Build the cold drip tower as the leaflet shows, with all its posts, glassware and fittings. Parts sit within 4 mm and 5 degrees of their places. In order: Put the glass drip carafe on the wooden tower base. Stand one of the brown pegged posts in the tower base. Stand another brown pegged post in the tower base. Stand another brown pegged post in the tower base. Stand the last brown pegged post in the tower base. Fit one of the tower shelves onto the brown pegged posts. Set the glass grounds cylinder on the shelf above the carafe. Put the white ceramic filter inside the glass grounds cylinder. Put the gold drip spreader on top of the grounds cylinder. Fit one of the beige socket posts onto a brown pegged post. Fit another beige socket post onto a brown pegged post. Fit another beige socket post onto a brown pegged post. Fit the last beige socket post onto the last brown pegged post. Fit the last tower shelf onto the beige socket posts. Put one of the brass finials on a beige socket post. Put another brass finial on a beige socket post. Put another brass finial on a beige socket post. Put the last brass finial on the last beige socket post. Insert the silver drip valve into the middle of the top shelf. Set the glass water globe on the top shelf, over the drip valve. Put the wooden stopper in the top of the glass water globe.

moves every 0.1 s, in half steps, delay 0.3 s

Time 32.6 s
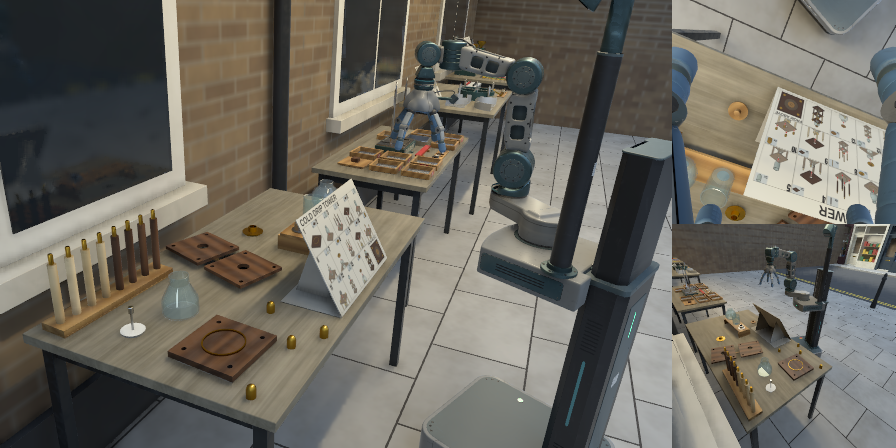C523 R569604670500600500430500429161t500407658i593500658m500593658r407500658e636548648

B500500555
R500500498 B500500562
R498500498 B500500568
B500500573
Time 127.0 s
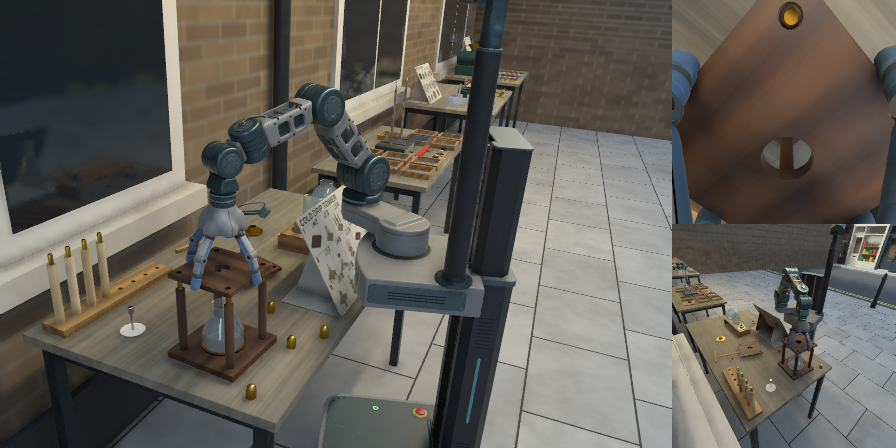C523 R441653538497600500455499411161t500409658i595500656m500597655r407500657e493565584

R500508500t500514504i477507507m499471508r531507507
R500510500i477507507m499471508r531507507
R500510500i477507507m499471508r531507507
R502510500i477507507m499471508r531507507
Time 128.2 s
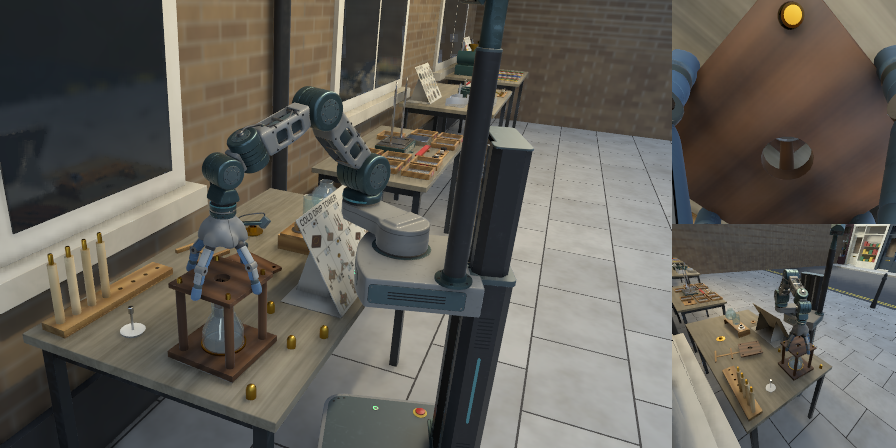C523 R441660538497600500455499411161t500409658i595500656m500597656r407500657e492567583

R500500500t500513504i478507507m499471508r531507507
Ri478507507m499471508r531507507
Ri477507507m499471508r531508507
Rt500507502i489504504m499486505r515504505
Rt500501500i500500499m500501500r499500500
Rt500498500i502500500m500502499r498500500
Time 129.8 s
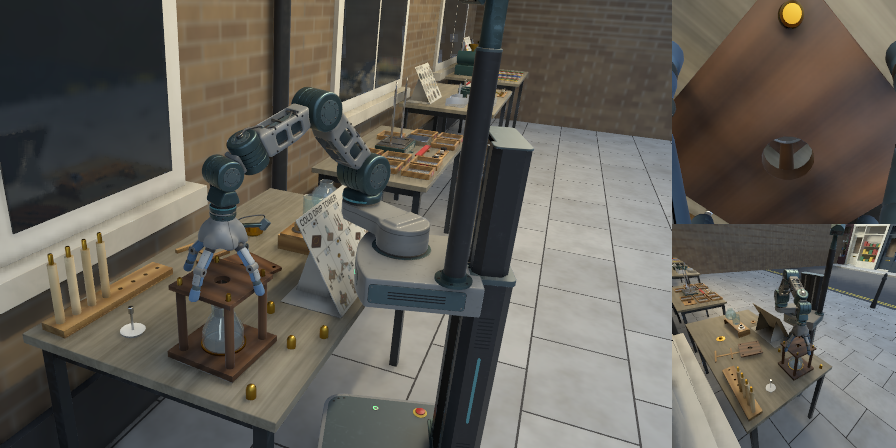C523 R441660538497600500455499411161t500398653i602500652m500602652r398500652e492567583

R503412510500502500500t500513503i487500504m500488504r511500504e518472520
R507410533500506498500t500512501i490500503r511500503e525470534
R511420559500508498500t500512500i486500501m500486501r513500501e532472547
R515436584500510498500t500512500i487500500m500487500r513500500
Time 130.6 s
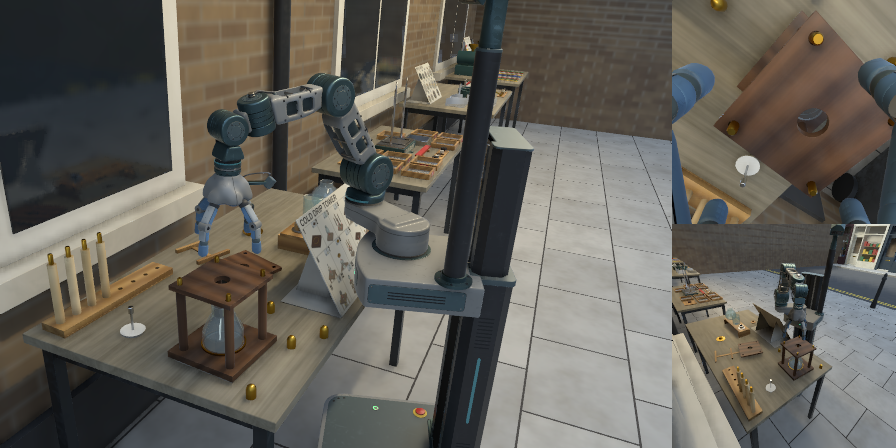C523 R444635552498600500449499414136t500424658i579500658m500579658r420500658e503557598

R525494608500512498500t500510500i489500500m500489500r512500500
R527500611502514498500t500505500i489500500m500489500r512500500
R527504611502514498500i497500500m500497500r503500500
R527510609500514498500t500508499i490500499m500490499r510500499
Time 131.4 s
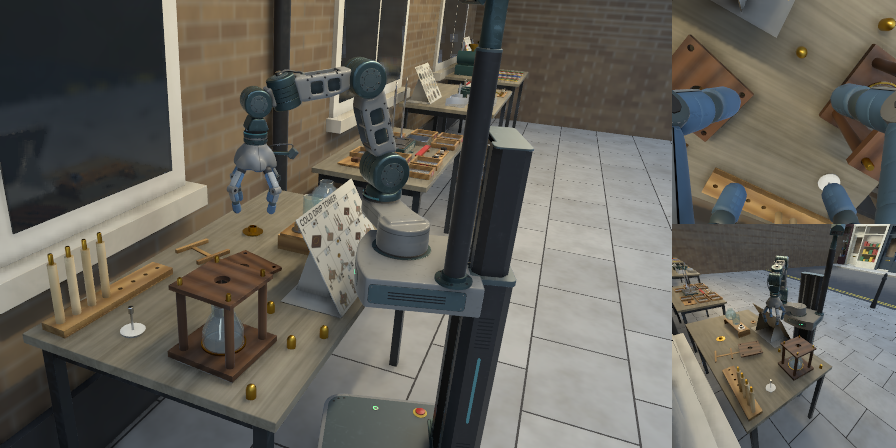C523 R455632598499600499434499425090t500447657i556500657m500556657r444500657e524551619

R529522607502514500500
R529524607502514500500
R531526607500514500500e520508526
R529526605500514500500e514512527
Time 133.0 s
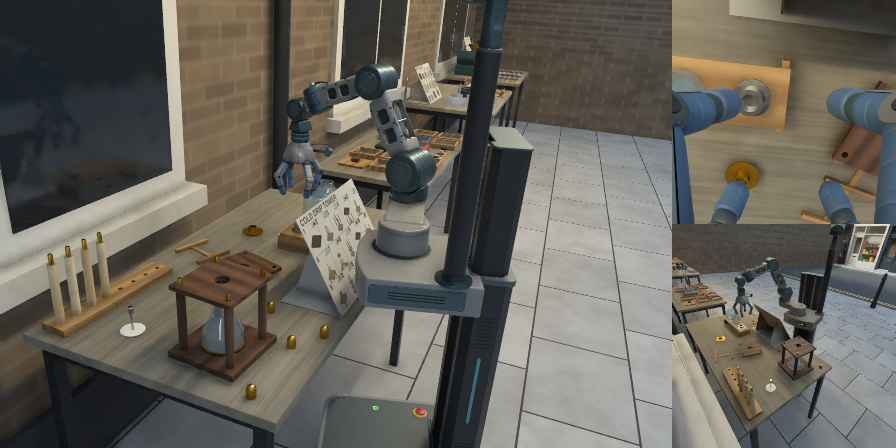C523 R480653687500600499411500454092t500445657i556500657m500555657r444500657e532560648

R534522593502508502500
R526516572
R516512548502504500500
R506506523
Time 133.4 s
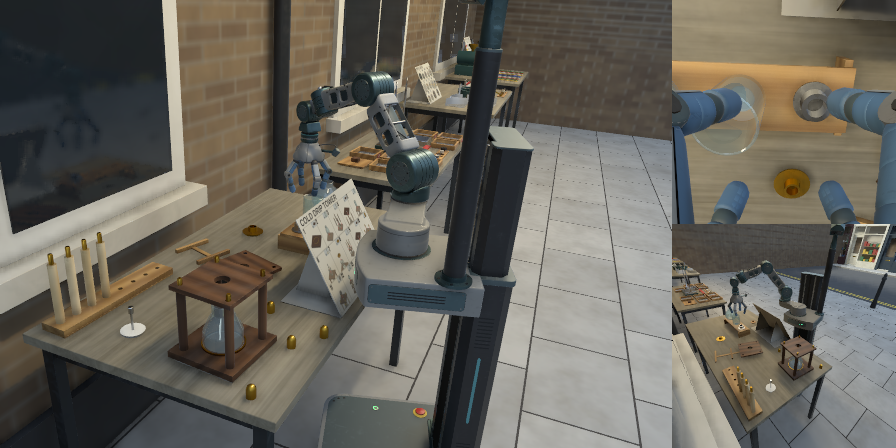C523 R488659709500600499409500460092t500445657i556500657m500555657r444500657e531567660

hold
hold
hold
hold
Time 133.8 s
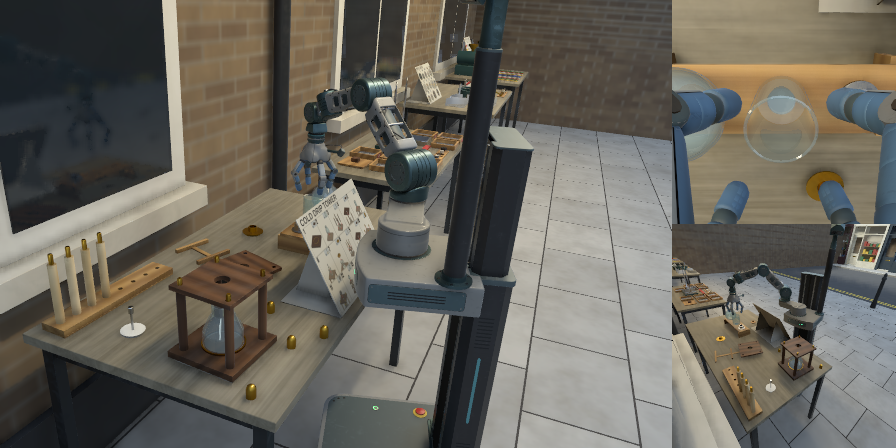C523 R491661718500600499408500462092t500445657i556500657m500555657r444500657e531570664

R498514502
R498530502
R500550502
R500560500e495528514
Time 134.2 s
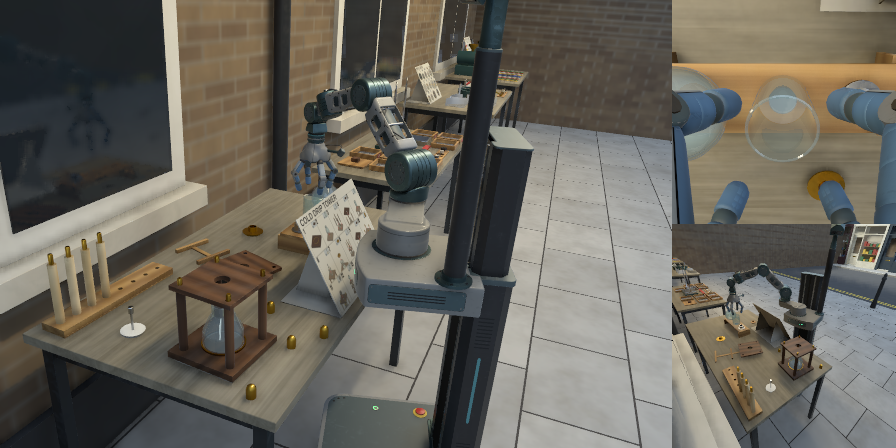C523 R491661717500600500408500462092t500445657i556500657m500555657r444500657e530570664

R500556500
R500540500
R500522500
hold
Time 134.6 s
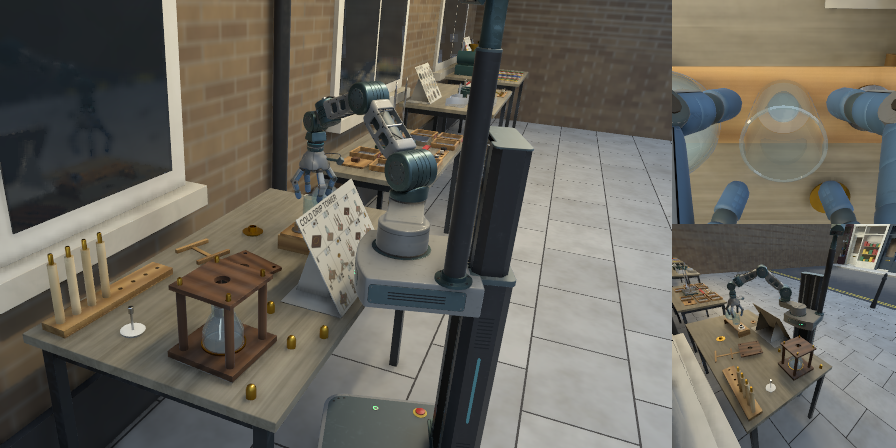C523 R491672718500600499408500462092t500445657i556500657m500555657r444500657e529575666

R500500500
Rt500506500i494500500m500494500r506500500
Rt500512500i488500500m500488500r512500500
Rt500512500i488500500m500488500r512500500
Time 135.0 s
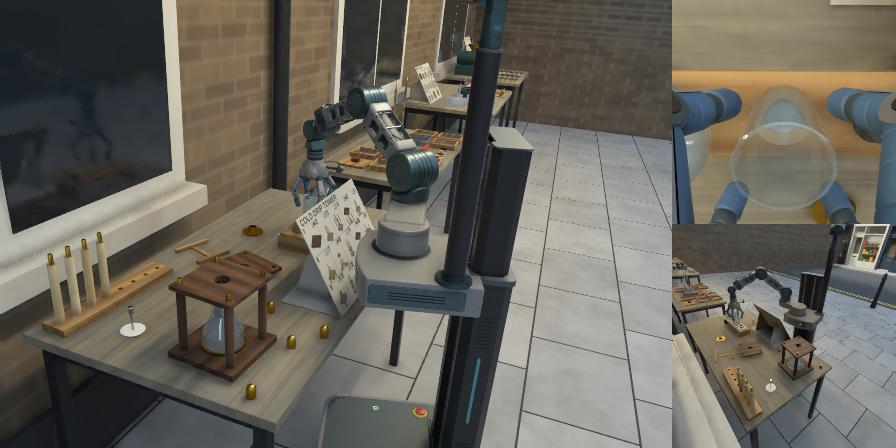C523 R491676718500600500408500462092t500445657i556500657m500555657r444500657e528576667

Rt500511500i488500500m500488500r512500500
Rt500502499i496500499m500496499r503500499
Rt500504499i492500498m500492498r507500498
Rt500508497i487500496m500486496r513500496
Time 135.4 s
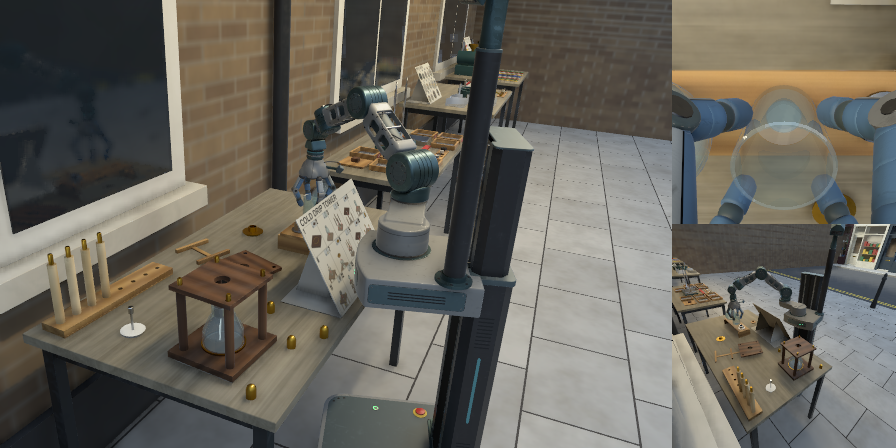C523 R491676718500600500408500462069t500456658i544500658m500544658r456500657e528576667

Rt500509498i486500496m500486496r514500497
Rm500486496r513500497
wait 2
R500480500
R500460500
R498430498
R499408490
R494400471
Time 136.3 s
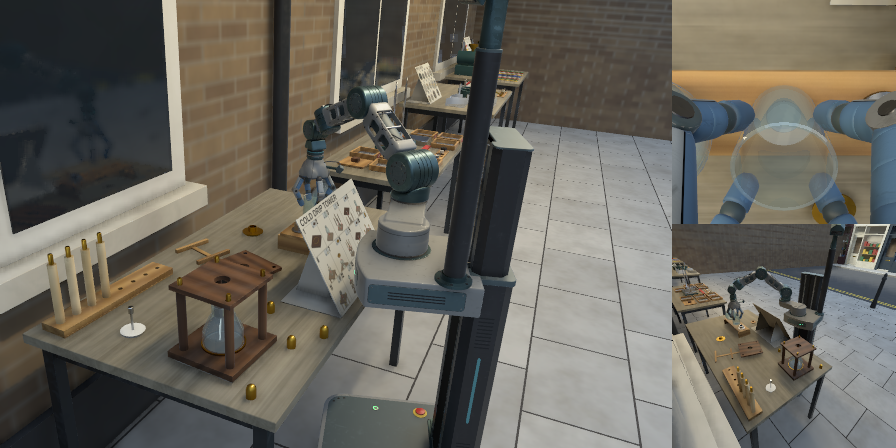C523 R490673718500600500408500462067t500457657i543500657m500543657r457500657e529574666

R488406449
R482420428
R479432414
R478444404e523464442
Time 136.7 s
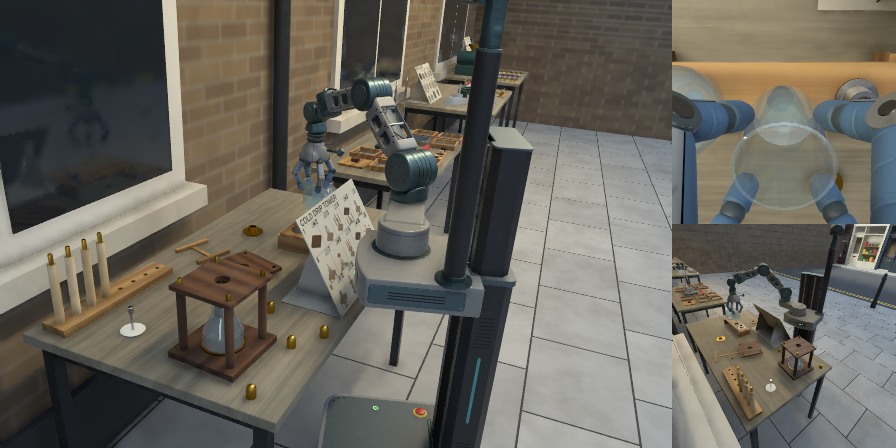C523 R490655714500600500408500462067t500457657i543500657m500543657r457500657e532565658

R478452398
R479460396
R475468394
R473472391
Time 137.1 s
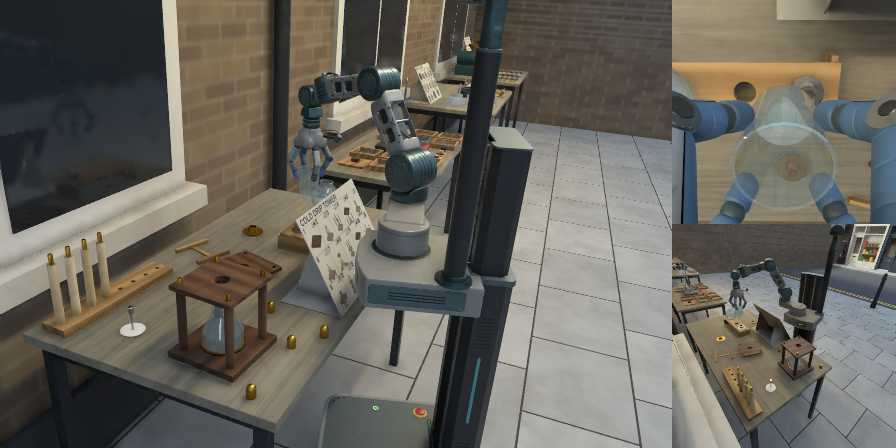C523 R485642696500600501408500462067t500457657i543500657m500543657r457500657e537557646

R475472392498498500500
R475472392
R473474391
R473474391
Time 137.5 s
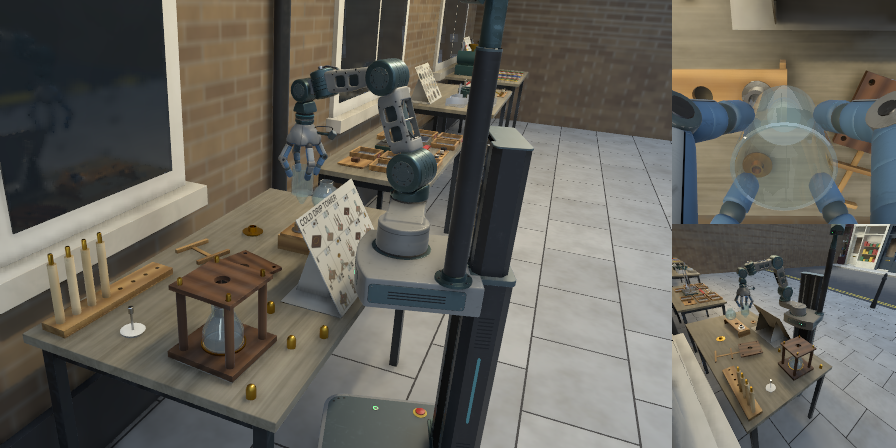C523 R480635674500600501407500462067t500457657i543500657m500543657r457500657e540551635

R473474391
R471474391
R469474393
R469472393
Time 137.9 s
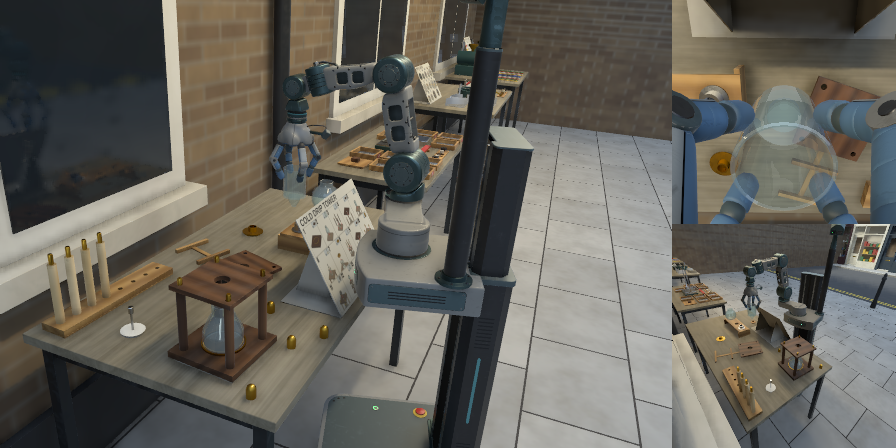C523 R475629651500600501408500461067t500457657i543500657m500543657r457500657e542549628

R469472393
R467472395
R465472395
R465472397498498500500
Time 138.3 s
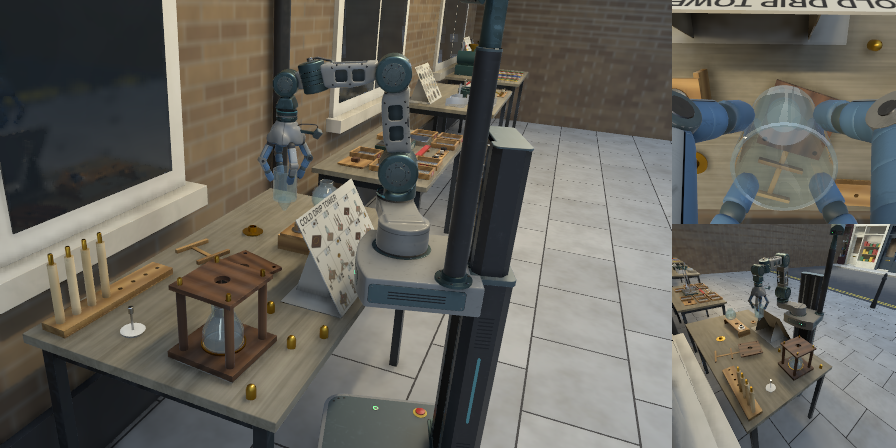C523 R469624629500600500408500461067t500457657i543500657m500543657r457500657e540548624

R463472397
R463476397500498500500e444508475
R463480395e445512467
R467484395
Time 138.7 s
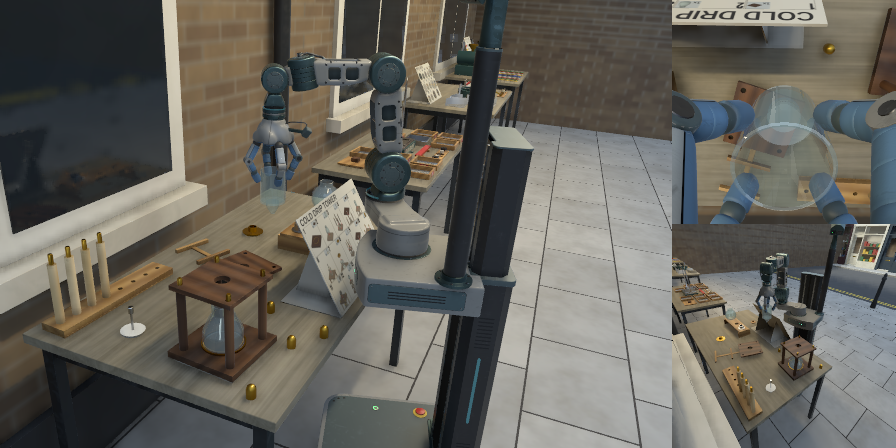C523 R462618607500600500408500461067t500457657i543500657m500543657r457500657e531548621

R467488395
R467496393
R469502391498498500500
R469508391
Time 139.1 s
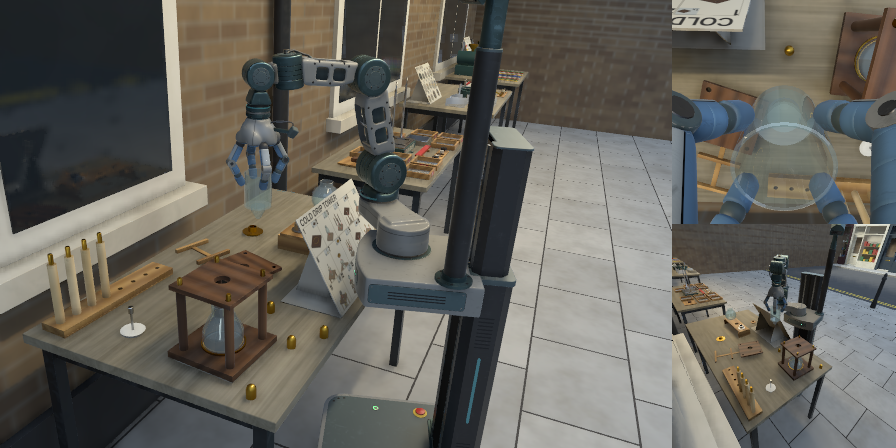C523 R454614585500600501408500460067t500457657i543500657m500543657r457500657e518551613

R471514393i487499496r513499496
R473522395i487499496r513499496
R474530398i487499497r513499497
R477546410i487499497r513499497e453530440
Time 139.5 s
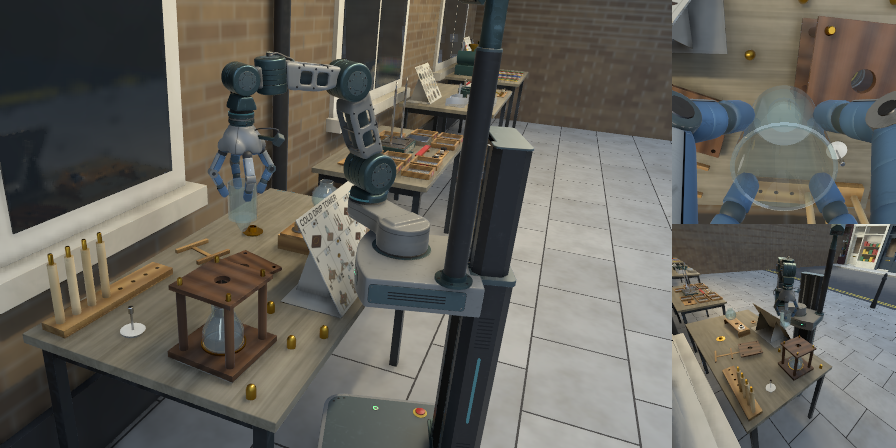C523 R447615562501600500408501460067t500457657i543500657m500543657r457500657e505553601

R480560424500498502500i487499497r513499497
R490568453i487499497r513499497
R496566478i487499497r513499497
R498552496i487499497r513499497
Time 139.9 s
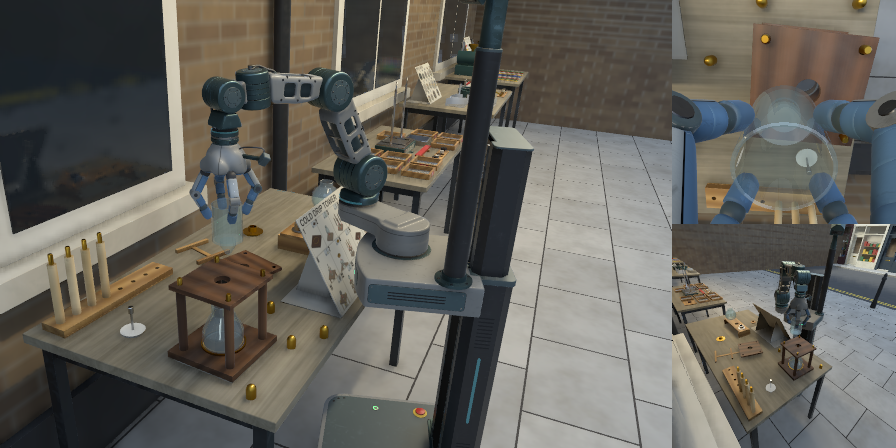C523 R442623542501600500408501460067t500457657i543500657m500543657r457500657e495559588

R500534504i487499497r513499497
R502518502i487498497r513498497
Ri487498497r513498497
Ri487498497r513498497
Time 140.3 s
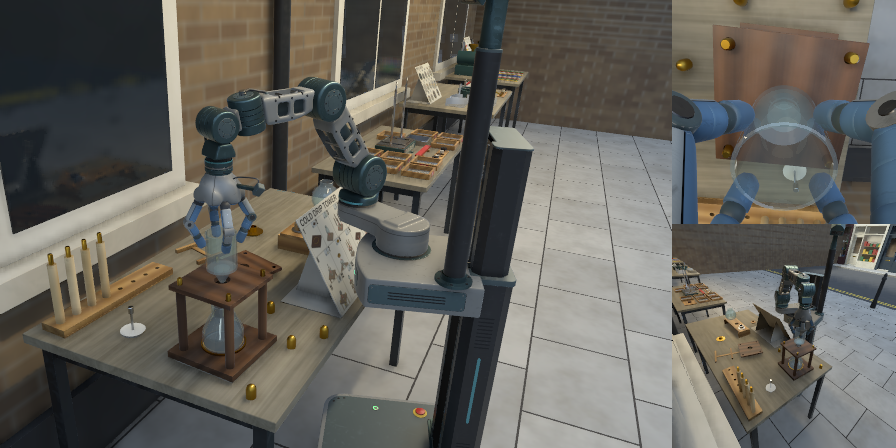C523 R441636537500600501409500459067t500457657i543500657m500543657r457500657e494562585

Ri487498497r513498497
Ri487498496r513498496
Ri487498496r513498496
R498502500i487498497r513498497
R498504500i487498497r513498497
R500508500i487498497r513498497
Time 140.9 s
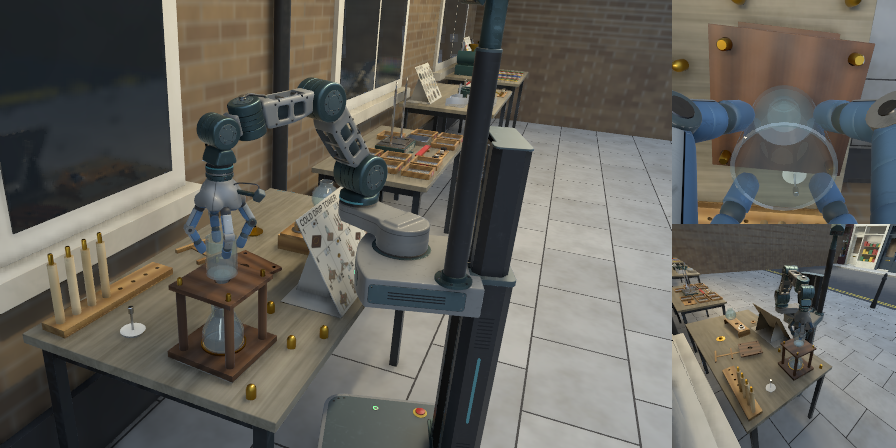C523 R441637537500600500409500459067t500457657i543500657m500543657r457500657e494562586

R502508500i487498497r513498497
R502510500i487498497r513498497
R500508502i487498497r513498497
R500508502i487498497r513498497
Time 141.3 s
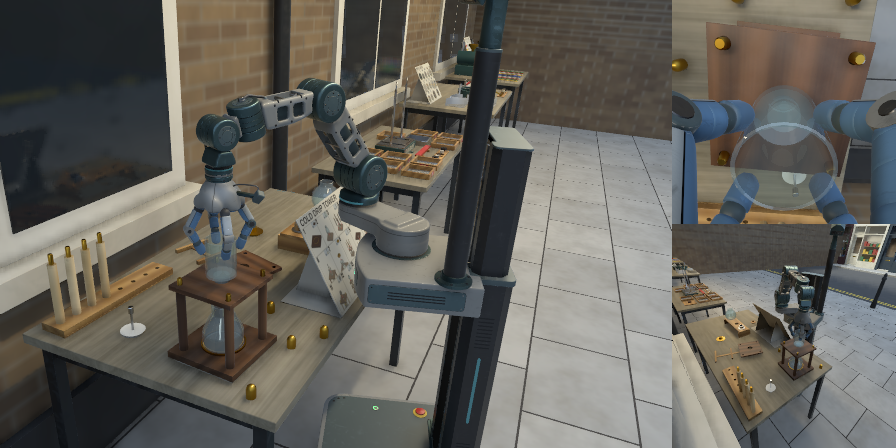C523 R441639537500600500409500459067t500457657i543500657m500543657r457500657e494562585

R500508500i487498497r513498497
R500510500i487498497r513498497
R500508500i487498497r513498497
Ri487498497r513498497
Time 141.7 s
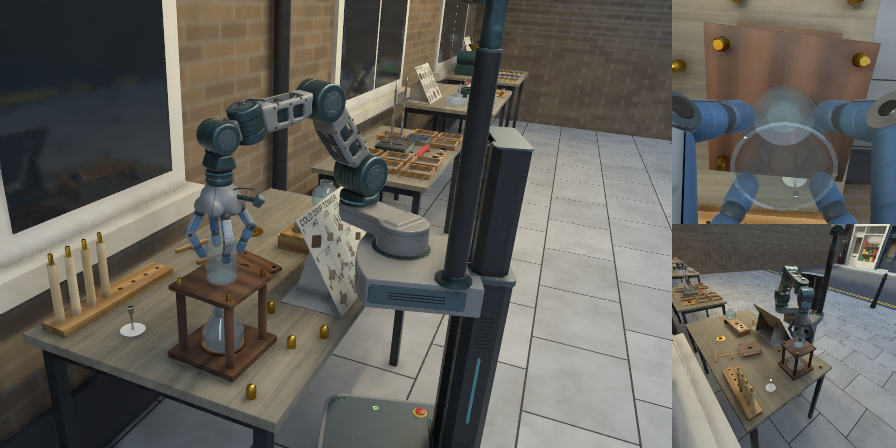C523 R441641537500600500409500459067t500457657i543500657m500543657r457500657e493562585

R500498500i487498497r513498497
Ri487498496r513498496
Ri487498497r513498497
Ri487498497r513498497
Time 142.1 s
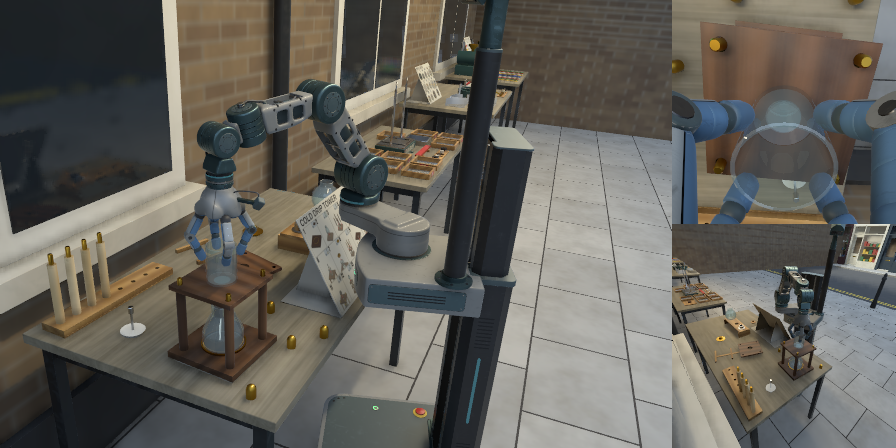C523 R441642537500600500409500459067t500457657i543500657m500543657r457500657e493562585

Ri487498497r513498497
Ri487498497r513498497
R500500500t500505499i492499498m500492498r508499498
Rt500501500i499500500m500499500r501500500
Rt500498500i502500500m500502500r498500500
Rt500496500i504500500m500504500r496500500
Rt500492500i508500500m500508500r492500500
Rt500493500
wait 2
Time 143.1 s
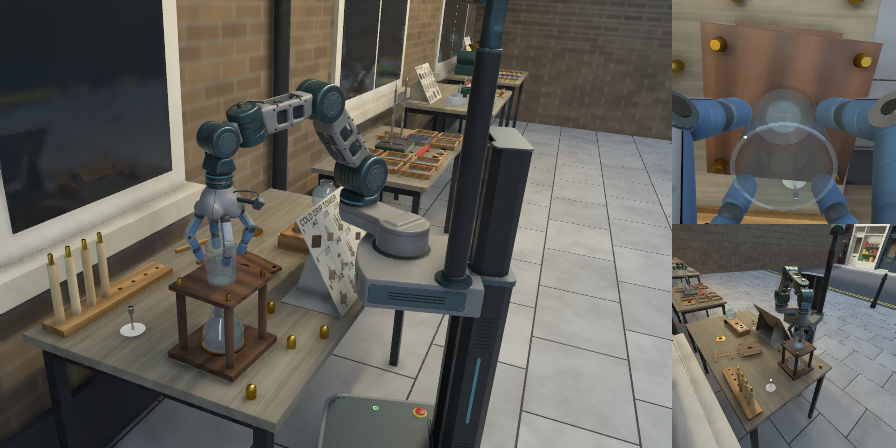C523 R441642537500600500409500459077t500452657i548500657m500548657r452500657e493563585

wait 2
R500482500
R500464500t500506500i494500500m500494500r506500500
R498450502t500512500i488500500m500488500r512500500
R492448501t500511500i488500500m500488500r512500500
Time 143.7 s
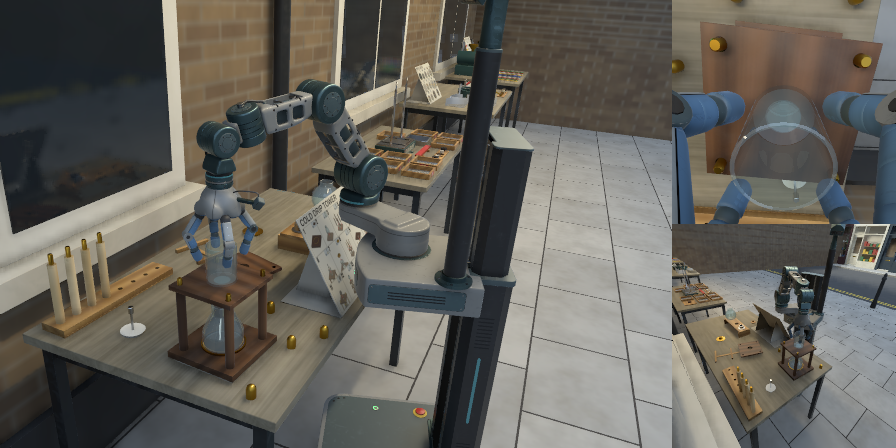C523 R441641537500600500409500459086t500448657i552500657m500552657r448500657e493562585

R469456507t500511500i488500500m500488500r512500500
R443468513t500511500i488500500m500488500r512500500
R416480519t500511500i488500500m500488500r512500500
R400488522t500501500i497500499m500497499r503500499
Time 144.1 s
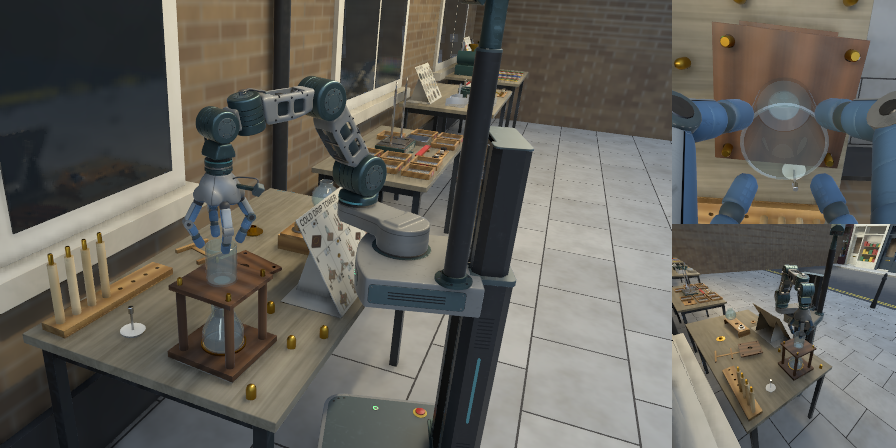C523 R440631538500600500409500459063t500459657i541500657m500541657r459500657e493561586

R396504521500500500500t500505498i492500497m500491497r508500497
R396522519t500501500i498500500m500498500r502500500
R402544516t500505499i493500498m500493498r507500498
R411560513t500507498i490500497m500490497r510500497
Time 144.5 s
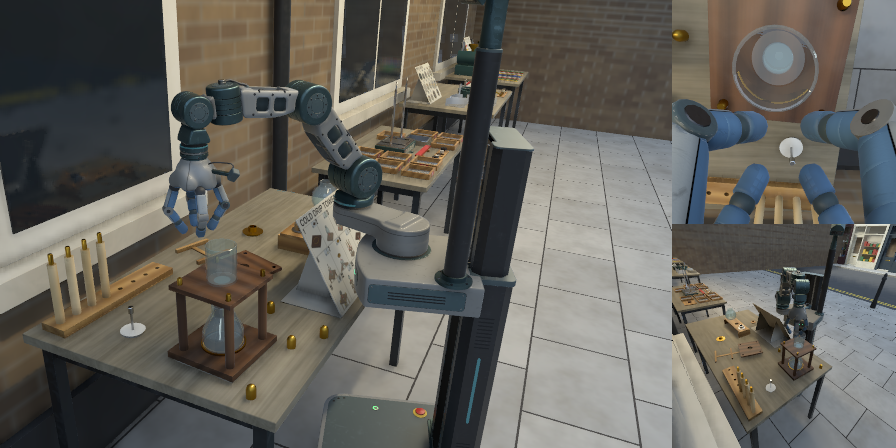C523 R422627542500600500409500459044t500468657i531500657m500531657r469500657e479566582

R421576509t500501501i501500501m500501501r499500501
R427584508t500499501i501500501m500500501r499500501
R435590509t500496502i506500503m500505503r494500503
R441594513t500499501i503500502m500503502r497500502
